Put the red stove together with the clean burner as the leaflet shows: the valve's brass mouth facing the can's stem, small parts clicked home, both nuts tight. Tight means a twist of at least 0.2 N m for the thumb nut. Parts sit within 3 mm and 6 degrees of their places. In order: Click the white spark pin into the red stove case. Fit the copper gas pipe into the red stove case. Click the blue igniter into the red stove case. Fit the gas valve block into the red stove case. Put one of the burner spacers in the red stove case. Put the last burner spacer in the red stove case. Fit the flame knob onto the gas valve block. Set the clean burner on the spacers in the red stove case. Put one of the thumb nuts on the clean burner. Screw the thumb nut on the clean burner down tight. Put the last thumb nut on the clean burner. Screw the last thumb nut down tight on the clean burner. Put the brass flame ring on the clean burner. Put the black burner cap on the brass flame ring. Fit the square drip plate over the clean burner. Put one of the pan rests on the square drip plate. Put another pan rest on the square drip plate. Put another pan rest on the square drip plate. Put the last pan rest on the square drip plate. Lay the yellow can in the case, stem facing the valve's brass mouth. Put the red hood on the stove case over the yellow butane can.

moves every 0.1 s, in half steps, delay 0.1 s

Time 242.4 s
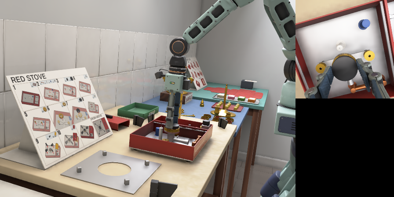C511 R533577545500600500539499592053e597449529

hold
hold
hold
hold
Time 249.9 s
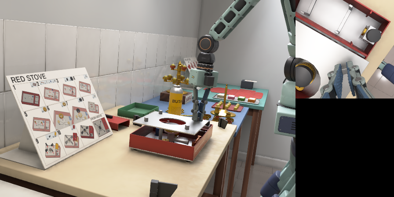C511 R559575556497600498593503538011e612439532

R501524502
R500520500
hold
hold
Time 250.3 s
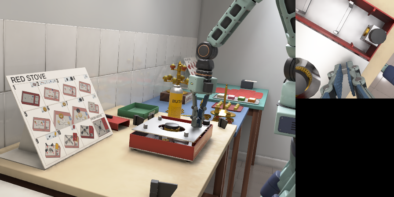C511 R559580556497600498593503538011e608440532

hold
hold
R500500500499500503500
R499502498497498505500
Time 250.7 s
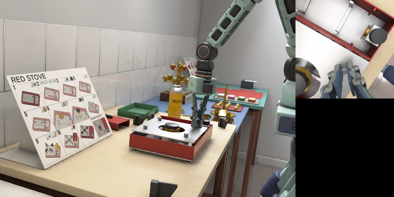C511 R559580556497600498592504538011e608441532

R499502498496498508500
R500504500498500507500
R501506502
R500506500
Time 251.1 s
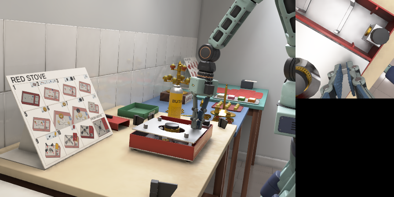C511 R559582556494600497592507538011e608440534

R500504500
R503502501
R504500501
R503500501500500500500
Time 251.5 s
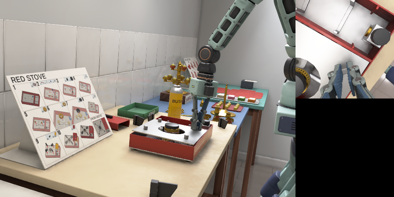C511 R559583556494600497592507538011e608440534

R500502500501500497500
R500502500501500496500
R500502500501498497500
R497500499
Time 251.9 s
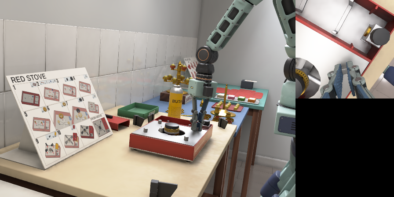C511 R559583556497600498592503538011e606442532

R497500499500500500500
R497500499
R497500499
hold
